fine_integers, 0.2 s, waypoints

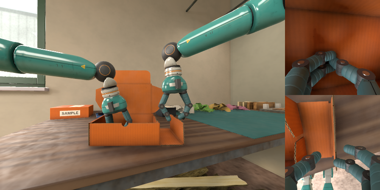R 532 -125 83, 1 -8 -100, 2 -100 8, 31, tips 0 -29 146, 12 28 146, -12 9 140. L 544 78 16, 15 -23 -96, -1 -97 23, 0, tips 0 2 143, 12 -2 144, -12 1 143. Base. Head 0 0. Camera 180 0 161, 100 0 0, 0 -100 0
53232,-12471,8288,30614,304,84,3067,0,-2943,14584,1152,2799,14636,-1151,869,13984,54430,7795,1642,28998,74,2180,0,0,240,14262,1152,-154,14422,-1151,97,14290,0,0,0,16,-11

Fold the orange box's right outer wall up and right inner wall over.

53535,-14236,8300,32022,303,-57,3757,0,-3039,14605,1151,2833,14640,-1151,2403,14708,54322,7945,-42,29176,108,2102,0,0,-1484,13311,1152,1008,13834,-1151,1264,13814,48,-61,-5,19,-6
